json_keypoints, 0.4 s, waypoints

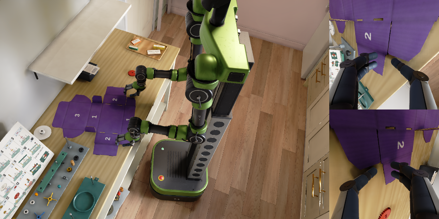R 448 -206 890, 61 0 -79, 79 0 61, 30, tips 0 -24 146, 12 23 147, -12 23 147. L 448 195 890, 62 0 -79, -79 0 -62, 30, tips 0 24 146, 12 -23 146, -12 -23 146. Base. Camera 286 1043 2434, -5 -59 -80, -99 -4 9
{"right": {"points": [374.4, -206.1, 984.7, 428.3, -206.1, 874.7, 467.7, -206.1, 905.2], "thumb": [0.0, -24.3, 146.0], "index": [11.5, 22.6, 146.7], "middle": [-11.5, 22.6, 146.7]}, "left": {"points": [373.8, 194.4, 984.6, 428.4, 194.6, 874.9, 467.6, 194.8, 905.7], "thumb": [0.0, 24.5, 145.9], "index": [11.5, -22.5, 146.5], "middle": [-11.5, -22.5, 146.5]}, "base": [0.0, 0.0, 0.000]}

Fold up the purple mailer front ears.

{"right": {"points": [373.0, -198.2, 985.3, 427.6, -195.9, 875.6, 467.0, -196.7, 906.6], "thumb": [0.0, -24.6, 146.1], "index": [11.5, 22.9, 146.8], "middle": [-11.5, 22.9, 146.8]}, "left": {"points": [373.7, 188.0, 986.2, 428.0, 185.8, 876.3, 467.5, 186.8, 907.3], "thumb": [0.0, 24.4, 146.0], "index": [11.5, -22.9, 146.3], "middle": [-11.5, -22.9, 146.3]}}
